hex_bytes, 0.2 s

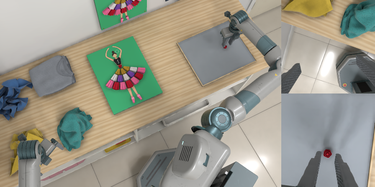R 488 1629 898, 0 100 0, 95 0 33, 32. L -413 1375 186, 0 100 0, 59 0 81, 128. Base. Camera 2479, -1 94 34, 100 1 0

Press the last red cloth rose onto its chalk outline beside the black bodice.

7F97F18D18007FC7E4C0F800800800800800800000800800800
